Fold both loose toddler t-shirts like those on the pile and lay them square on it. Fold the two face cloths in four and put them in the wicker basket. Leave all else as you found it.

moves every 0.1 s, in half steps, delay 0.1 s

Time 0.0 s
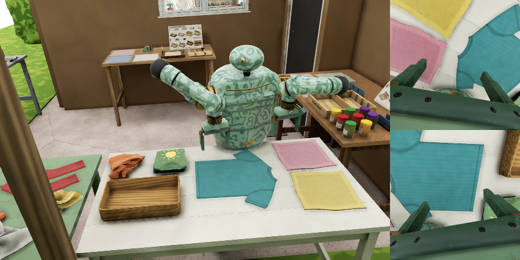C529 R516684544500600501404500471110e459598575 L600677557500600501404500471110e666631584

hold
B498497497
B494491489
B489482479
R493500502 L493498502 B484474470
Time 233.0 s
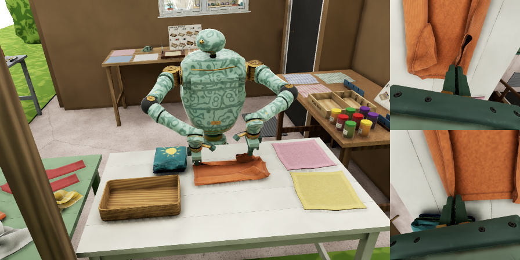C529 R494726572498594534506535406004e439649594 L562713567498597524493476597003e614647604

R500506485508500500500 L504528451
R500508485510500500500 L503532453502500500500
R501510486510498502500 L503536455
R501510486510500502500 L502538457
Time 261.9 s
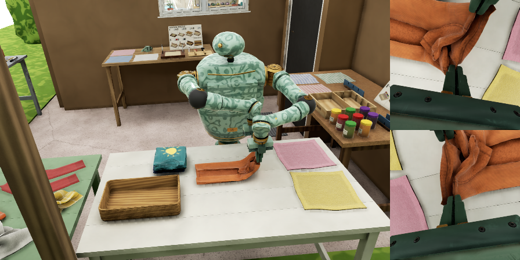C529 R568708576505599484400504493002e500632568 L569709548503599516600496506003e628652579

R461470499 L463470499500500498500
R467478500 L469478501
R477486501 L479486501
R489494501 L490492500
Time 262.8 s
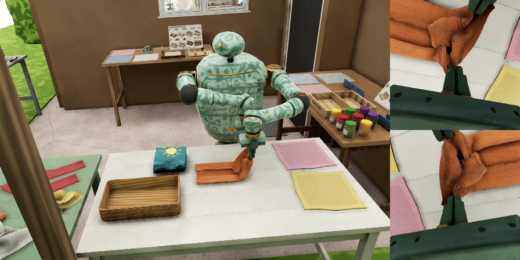C529 R560703576505599485400504493002e490626567 L560703548504599516600495506003e620647576

hold
R500498500
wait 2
B500495500
B500485500
R496500501500500498500 B500471500
B499460500
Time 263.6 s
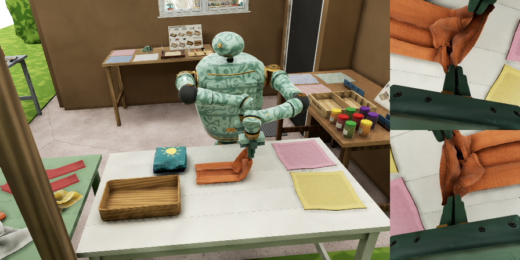C529 R558703575505599485400504493002e487626567 L558703548504599516600495506003e617647576

B499452500
B499449500
B499451501
B499457500
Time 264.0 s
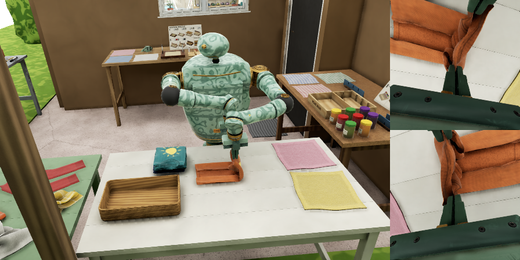C529 R537703574506599485400505493002e467627566 L538703547504599516600495506003e597647575

B500465500
B500477500
B500490500
hold
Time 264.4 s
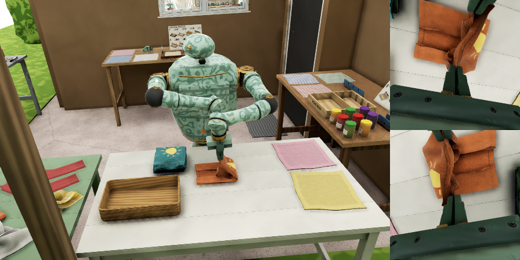C529 R521703573507599485400506493002e451627565 L522703546505599516600494506003e582647574

hold
hold
hold
hold
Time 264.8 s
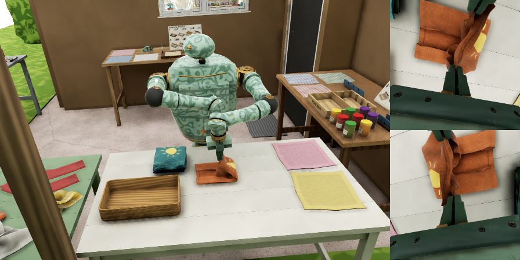C529 R521703573506599485400505493002e451627565 L522703546504599516600495506003e582647574

hold
hold
hold
R487506501500500498500 L489506501500500498500
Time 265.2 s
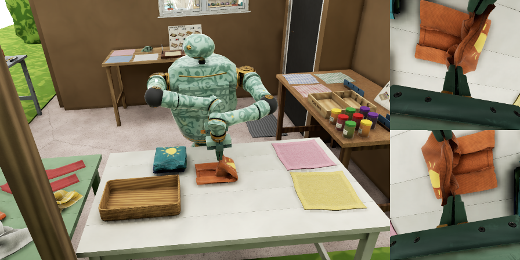C529 R521703573506599485400505493002e451627565 L522703546504599516600495506003e582647574

R475512500499500496500 L479512501499500496500
R466520498500500492500 L469520499500500492500
R459526498500498490500 L465524500500500492500
R459530498500498490500 L467528500500502490500
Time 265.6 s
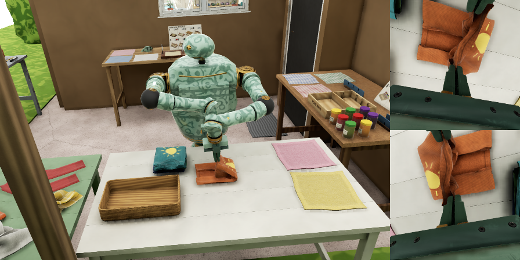C529 R517705573510598485401509493002e444629564 L518705545508598517599491506003e576648573

R463532499500500490500 L469532501500502490500
R467534500501500488500 L471534501499500487500
R469538499500498485500 L473536500500500485500
R469540499500498485500 L473538500500502484500
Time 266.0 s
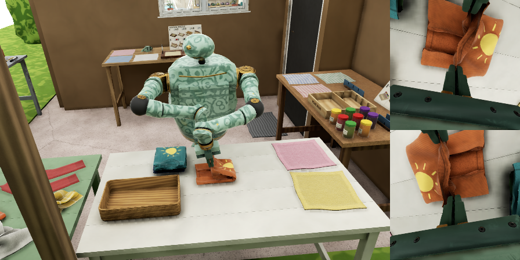C529 R508712573518597486402517492002e431637565 L511713545516597517598483505003e564651573

R471540499500500485500 L475542500500502484500
R471540499501500488500 L477540501499502487500
R473542501500500492500 L477540501500500492500
R480532499499500496500 L482532500499500496500
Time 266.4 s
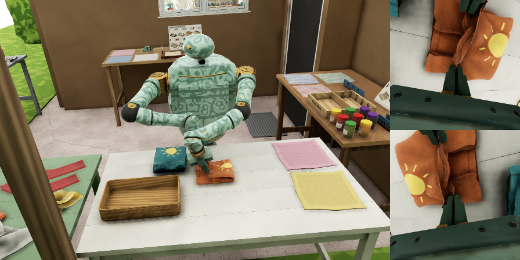C529 R502721573529595487404528492002e418648569 L506722545527595518596472504003e549656576

R488522499 L490522500499500498500
R494512500500500498500 L496510501
hold
hold
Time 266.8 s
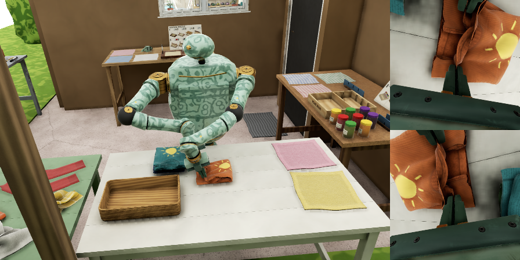C529 R499727573531594487405530492002e414652572 L503727545529594517595469504003e542659579

hold
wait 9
L500500500
hold
hold
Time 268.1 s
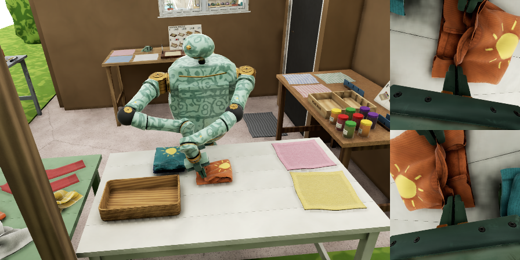C529 R499727573532594487405531492002e413652572 L503727545529594517595470504003e542659579

R494500500 L496500501500502498500
R486502499499498498500 L492502500
R482504500 L492504500501500496500
R484504500500500498500 L492504500
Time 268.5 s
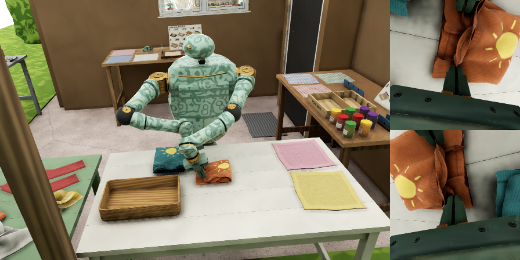C529 R497727572533594486406532491002e412653573 L502727545530594518595469503003e540659579

R492502500500500498500 L496502501
hold
hold
hold
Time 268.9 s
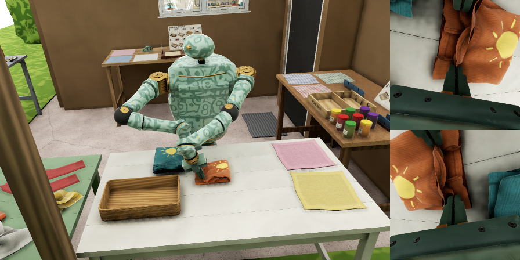C529 R496728572534593487406533491002e409653575 L501728545531593518595468504003e537659581

R500498500500500500520 L500498500500500500519
hold
hold
hold
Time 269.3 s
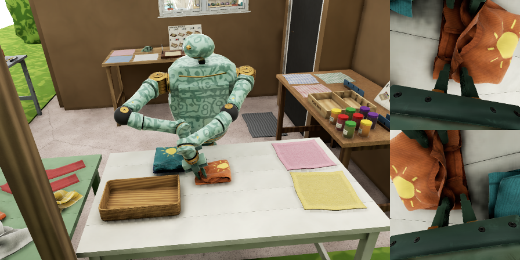C529 R495728572534593487406533491022e409653575 L501728545531593518595468504022e537659581

L500500502
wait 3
R491498502 L490496500
R481496501500500502500 L481492501e474504512
R477486501499502506500 L473484501499500506500e485502509
R479474501500502510500 L473474500497500512500e501494496
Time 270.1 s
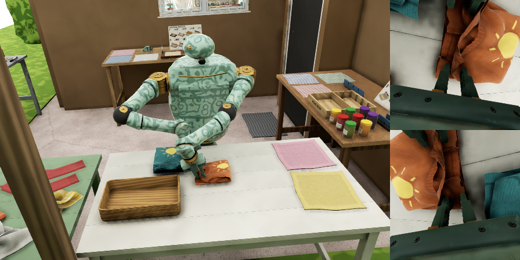C529 R494727572533593487406532491022e407652576 L499727545531593518595468504022e534659582

R485466500500502515500 L480466497499500514500e520486486
R494464500500502516500 L488464499499500514500
R500460500500500516500 L492462500499498514500
R502460500499500514500 L494460500500498515500
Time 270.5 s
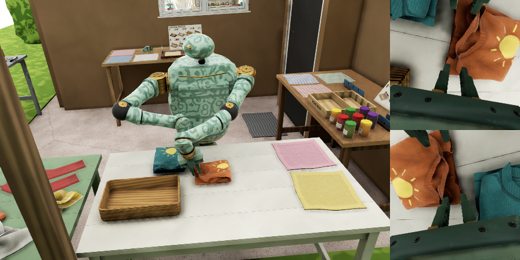C529 R490721572524596486403523492022e409645574 L494721544522596517597477504022e537657580

R500468502500500510500 L496468501501500513500
R500478502500500508500 L498476501500500508500
R501488502 L500488502
hold
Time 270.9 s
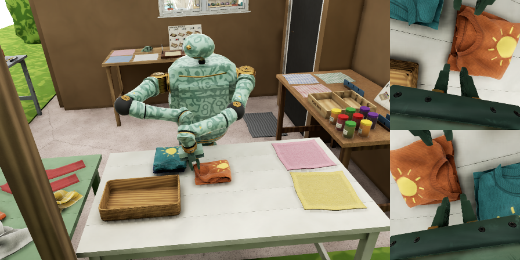C529 R490714572515598485401514492022e413638571 L493714544513598516599486505022e544655577

hold
hold
R506508500500502502534 L505508497500498502534
R515516498499502504500 L512516495499498506500
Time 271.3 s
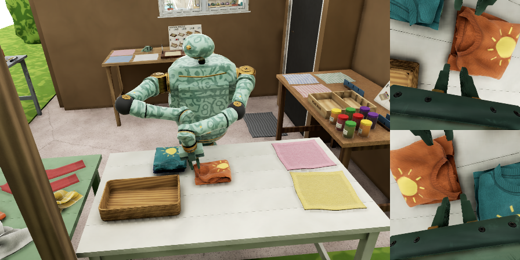C529 R490714572515598485401514492022e414637571 L493714544513598517599486505023e544655577

R523524499500500506500 L517524496498500508500
R525530500500500508500 L519530497498500508500
R520534501 L516536500
R516536502500502502500 L516536500500498502500
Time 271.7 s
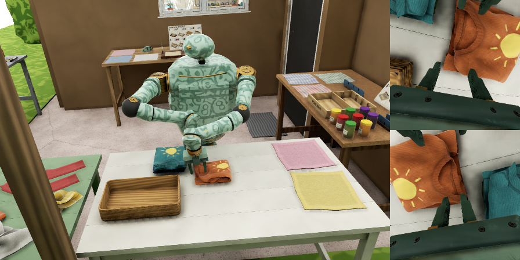C529 R495720571510598485401509493036e422640567 L497720543508598516599491506056e550659577

R510530502 L512528501
R508520502 L508520502500500502500
R504508501
hold
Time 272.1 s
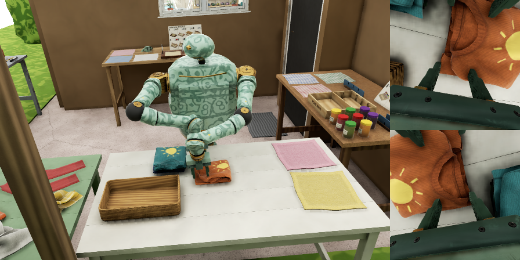C529 R497725572509598485401508494056e426644567 L499725543507599516599492506056e553663577

L500500500
R500500500 L500500500
R500502500 L500500502
R494510499 L495510503
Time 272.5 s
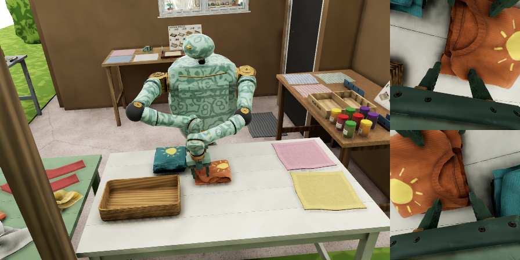C529 R497726572509598485401508493056e426645567 L499726543507599516599492507056e553663577

R490520498500498502500 L493522504502500500500
R489526495 L490526506
R489524495 L493524504
R492514498 L495514503500502500500
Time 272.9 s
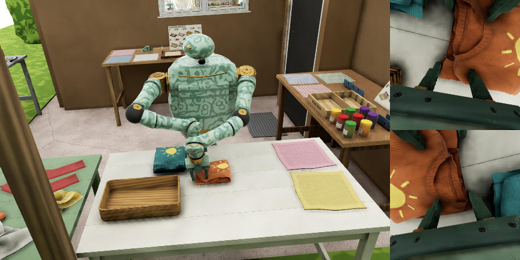C529 R495730571509598485401507492056e425647567 L497730544507598517599492506056e551665579

hold
hold
hold
hold
R500502500 L500502500
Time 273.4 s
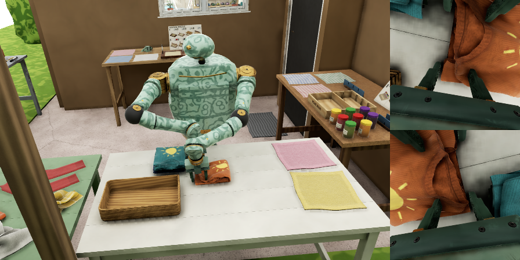C529 R494731571509598485401508493056e424649568 L497731544507598517600492506056e549666579

L500504502
R500504500 L500504502
L501506502
L501506502
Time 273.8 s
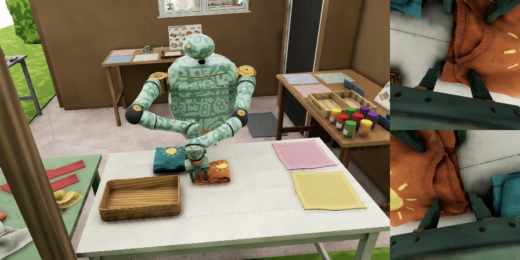C529 R494732571509598485401508493056e424649568 L497732544507598517600492506056e549666579

R500502500 L500506502
R500504500 L500506500
R500504500
R500504500
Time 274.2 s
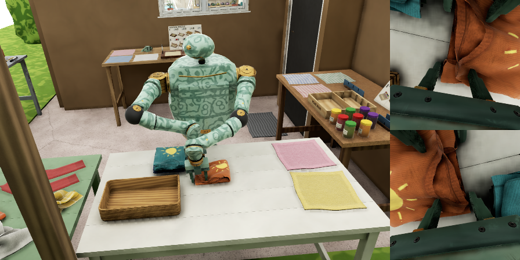C529 R495732571509598485401508492056e424649568 L497733544507598516600492505056e549667580

hold
R500504500
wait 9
R500504500501500502460 L501504502500498500460
R500504500501500502460 L501504502500498500460
R498506500500500502490 L500504500500500502460
